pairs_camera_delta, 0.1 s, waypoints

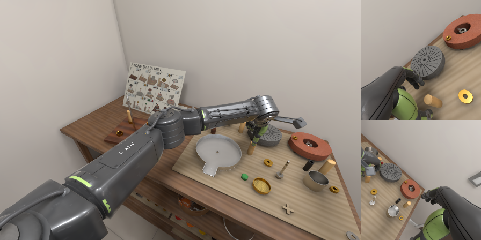R 479 33 301, 0 81 58, 37 -54 75, 96, tips 15 -12 123, 21 106 124, 4 106 125, -13 107 122, -28 104 102. L 316 77 621, 0 81 59, -52 50 -69, 52, tips 15 -13 124, 24 -80 125, 6 -80 125, -10 -40 66, -22 -39 59. Base. Head 28 36. Camera 529, 0 -81 -58

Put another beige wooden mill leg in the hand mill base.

R: position x=+0 y=+0 z=+0 rotation rx=+0.2 ry=+0.4 rz=+0.7 | L: position x=-2 y=+0 z=+0 rotation rx=+0.0 ry=+0.1 rz=-0.1 grip=+1 thumb thumb_x=+0 thumb_y=+0 thumb_z=+0 index index_x=+0 index_y=+0 index_z=+0 middle middle_x=+0 middle_y=+0 middle_z=+0 ring ring_x=+0 ring_y=+0 ring_z=+0 little little_x=+1 little_y=+0 little_z=+0 | base forward=+0 left=+0 turn_left=+0.0
